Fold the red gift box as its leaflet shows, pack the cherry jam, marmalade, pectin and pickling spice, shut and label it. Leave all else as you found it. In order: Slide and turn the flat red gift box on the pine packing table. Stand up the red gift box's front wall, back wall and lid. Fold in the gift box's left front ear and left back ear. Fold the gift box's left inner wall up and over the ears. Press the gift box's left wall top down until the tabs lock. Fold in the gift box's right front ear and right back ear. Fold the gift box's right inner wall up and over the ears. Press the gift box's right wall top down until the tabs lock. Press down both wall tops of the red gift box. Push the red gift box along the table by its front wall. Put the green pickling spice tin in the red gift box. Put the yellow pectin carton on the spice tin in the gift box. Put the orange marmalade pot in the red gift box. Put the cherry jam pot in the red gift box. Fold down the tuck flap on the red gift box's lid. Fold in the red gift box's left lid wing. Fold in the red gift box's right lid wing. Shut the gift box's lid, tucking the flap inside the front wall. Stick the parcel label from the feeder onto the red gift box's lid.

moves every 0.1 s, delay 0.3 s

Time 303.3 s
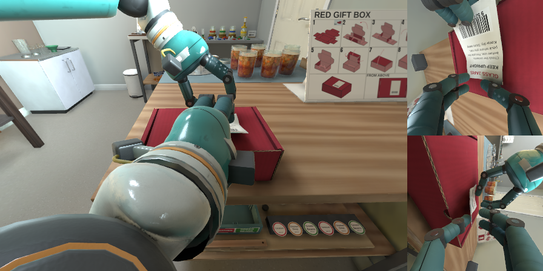C537 R504538300528534590499406535012t500485646i512514646m488514647e553549230 L506541328561579488423562516019t500518645i512482646m488482647e419493279 E496537

hold
Rt500498500
Lt500515504
R500501501
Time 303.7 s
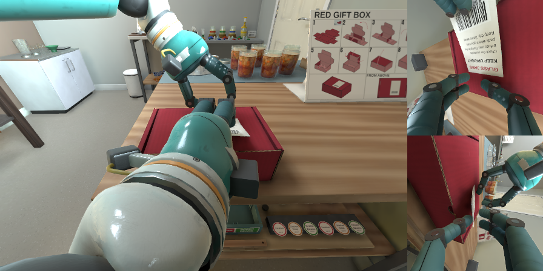C537 R504538299528534590499406535010t500487644i512514646m488514647e553549229 L506541328561579489423562516019t500518645i512482646m488482647e419493279 E496537

Rt500499501
R500501501t500499501
Rt500499501
hold
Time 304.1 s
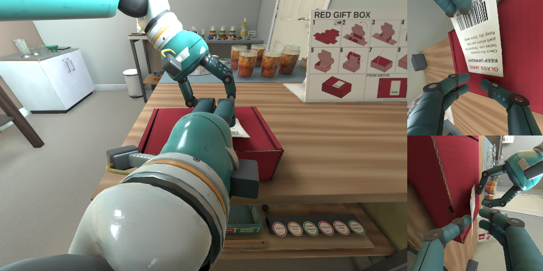C537 R504538299528534590499406535012t500485644i512514646m488514647e553549229 L506541328561579489423562516019t500518645i512482646m488482647e419493279 E496537

Rt500499500 Lt500514504
Rt500505500i500496500m500495500 L499504499
L499496498
Rt500505500i500496500m500494500 L498487498
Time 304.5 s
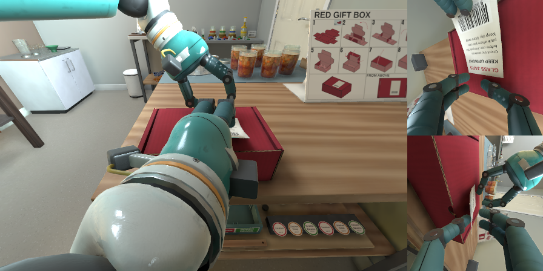C537 R504538299528534590499406535013t500484646i512514646m488514647e553549229 L506541328561579489423562516019t500518645i512482646m488482647e419493279 E496537

Rt500505500i500496500m500494500 L498481498t500510502
Rt500505500i500496500m500494500 L500481499t500499499
Rt500505500i500496500 L501490499t500491498
R500499502501499500500t500501500i500495500m500498499 Lt500489497
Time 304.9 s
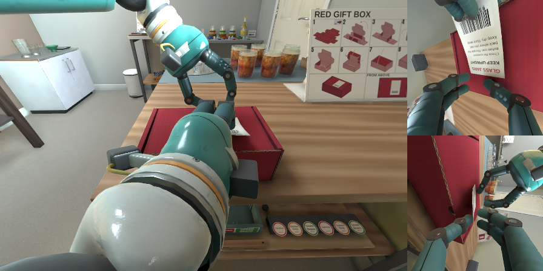C537 R504538299528534590499407535006t500488646i512512646m488510647e553549229 L506539327560579488423561516025t500524647i512482646m488482647e418492279 E496537

R499495506506497501500t500503498i500498499m500497498e506501496
R499491511511496501500t500507497i500496498m500494497e509502495
R500491513513496501500t500510495i500495497m500492497e513500500
R501494513510496501500m500493497
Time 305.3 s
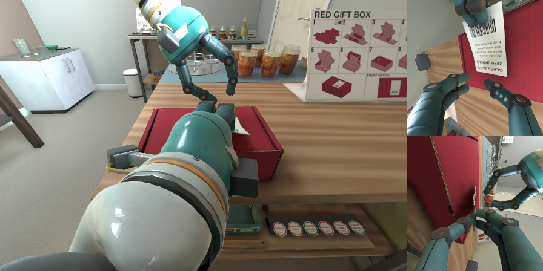C537 R504538299528533590499406535000t500492646i512508647m488506648e553549229 L506533327560579488423561516024t500523647i512482646m488482647e418489280 E496537

R502498514i500494497m500492497 L500500500
R503505511497499499500
R501508504491499498500
R500509498488500499500m500493497
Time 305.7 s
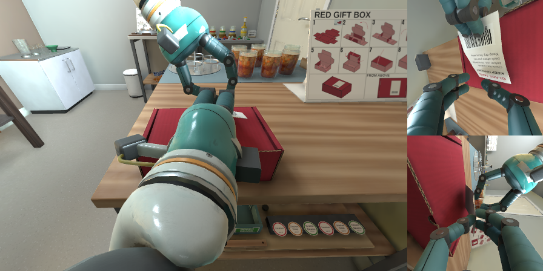C537 R504534304522518596499402519000t500493645i512508646m488505647e558549229 L506533327560579488423561516020t500520645i512482646m488482647e418489280 E496537

R500508496489500499500
R500506497492500499500
hold
hold
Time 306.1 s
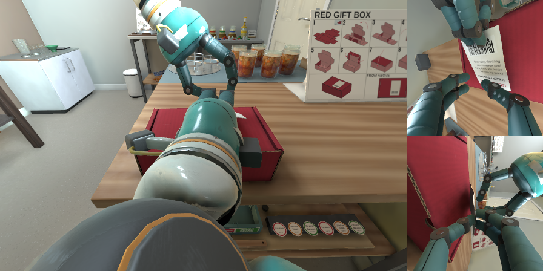C537 R505536307521525594497404526000t500493645i512508646m488505647e557549230 L506533326560579488423561516020t500520645i512482646m488482647e418490280 E496537

hold
hold
R501501500 L500508499
R501502500 L501515498
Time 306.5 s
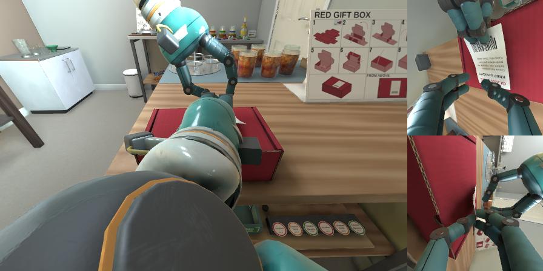C537 R504538306521534592496406535000t500493645i512508646m488505647e555549229 L506533327560579488423561516020t500520645i512482646m488482647e418490280 E496537

R501503500 L501516498
R501503500499499500500 L500511500
L500509500
R500501500500500500500t500506497i500496498m500495498 L500509499
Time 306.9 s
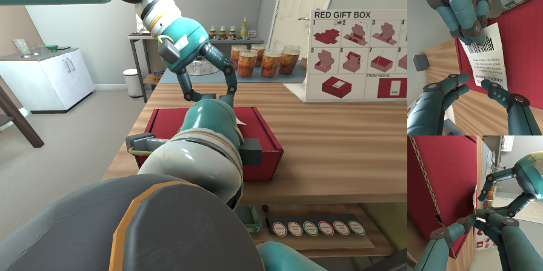C537 R505538306521534592496406535000t500493645i512508646m488505647e556549229 L506537326560579488423561515020t500520645i512482646m488482647e418491279 E496537

Rt500502499i500499499m500498499 L500508500
Rt500499500i500501500m500501500 L500507500
Rt500498500i500503500m500502500 L500507500
Rt500497500i500504500m500503500 L500507500t500504502
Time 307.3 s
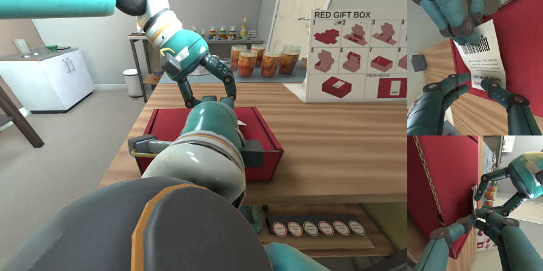C537 R505539306521534592496407536000t500493645i512507646m488505647e556550229 L506541326560579488423561516019t500518645i512482646m488482647e418493279 E496537

Rt500495500i500505500m500504500 L501507500t500506503
Rt500493500i500505501m500508500 Lt500508504
Rt500493500 Lt500510504
Rt500494500 Lt500512504
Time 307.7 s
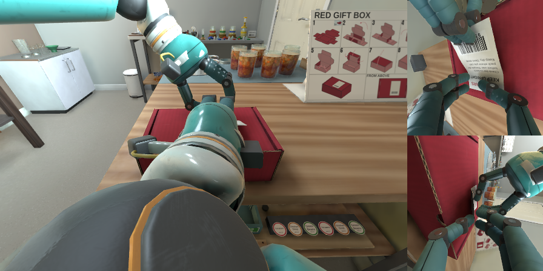C537 R505539306521534592496407536002t500490645i512510646m488507647e556550229 L505542326560579488423561516014t500513643i512482646m488482647e419494278 E496537

Rt500496500m500502500 Lt500513505
Lt500515505
Lt500516505
Rt500499501 Lt500517505
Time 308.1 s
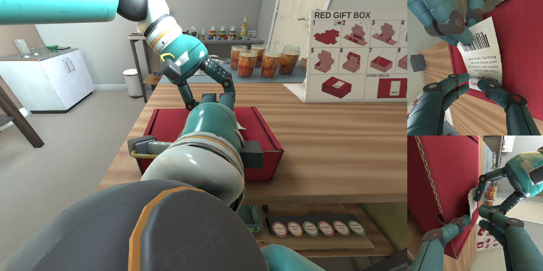C537 R505539306521534592496407536014t500483645i512514647m488514647e556550229 L506542326560579488423561516014t500513643i512482646m488482647e419494279 E496537

Lt500518505
R500500500t500500501 Lt500518505
R500500499 Lt500519505
R500500498t500501500 Lt500520505
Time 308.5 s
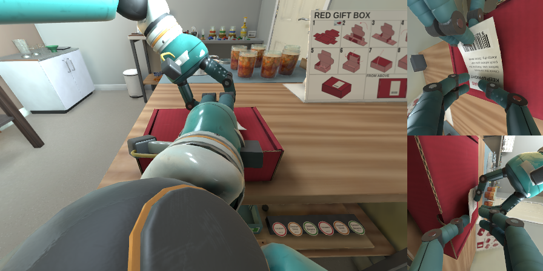C537 R505539306521534592496407536015t500482645i512514647m488515647e556550229 L506542326560579488423562516015t500514644i512482646m488482647e419494279 E496537

R500500498 Lt500520505
R501500497t500502499 Lt500521505
R501499496t500502499 Lt500521505
R500499495t500503499 Lt500522505
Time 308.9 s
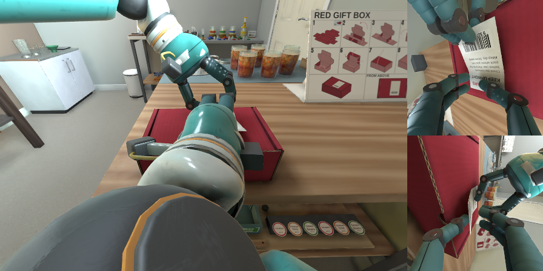C537 R505539305521534592496407536015t500482646i512514647m488515647e556550229 L506542326561579488423562516016t500515644i512482646m488482647e419494279 E496537

R500499494 L499507500t500523505
Rt500504498
Rt500505498
hold
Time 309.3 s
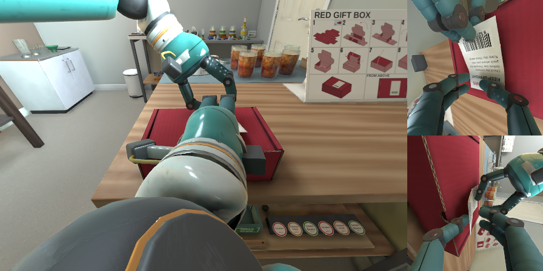C537 R505540304521534592496407536016t500482647i512514647m488515647e557550228 L506541326561579488423562516017t500516644i512482646m488482647e419494279 E496537

Rt500505498
Rt500505497
R500499497
R500499496
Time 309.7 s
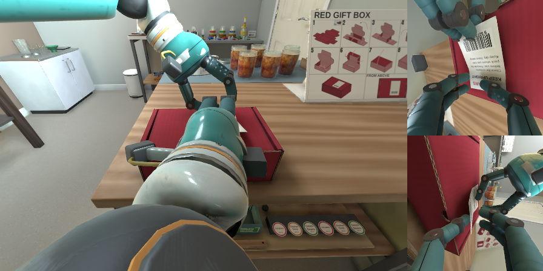C537 R505540304521534592496407535014t500483646i512514647m488515647e557550228 L506541326561579488423562516018t500517644i512482646m488482647e419494279 E496537

R500499495
R499499493
R500499492
R500498492
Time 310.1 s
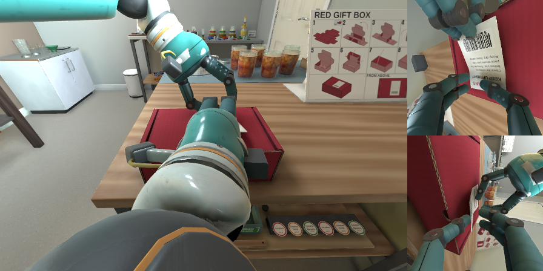C537 R505540303521534592496407536014t500484646i512514647m488515647e557550227 L506541326561579488423562516018t500517644i512482646m488482647e419494279 E496537

R502499493t500501500e503500501 Lt500522504
R503500496t500498502e507499505
R504501498t500497502e506499505
R502500500
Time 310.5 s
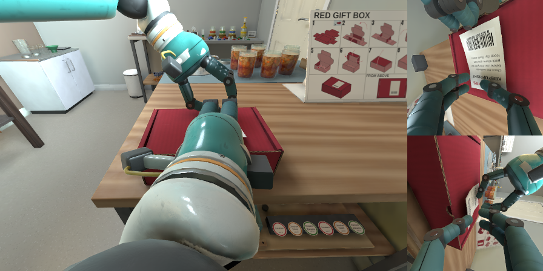C537 R505539300521534592496407536010t500487644i512514647m488515647e557550226 L506541326561579488423562516019t500518645i512482646m488482647e419494279 E496537

hold
hold
Lt500521505
R502500501501500500500 Lt500520505
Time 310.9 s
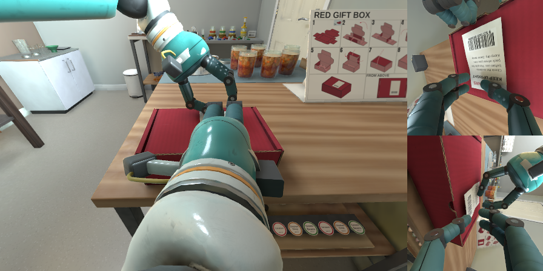C537 R506539299521534592496407536013t500485646i512514647m488515647e559550228 L506541326561579488423562516019t500518644i512482646m488482647e418494279 E496537

R516498502508501501500 L498507500
R531496504515502502500 L499505498499499501500
R539496505516499503500 L499506495
R541496504513494503500 L498506491
R542496504509489502500 L498507486t500517503
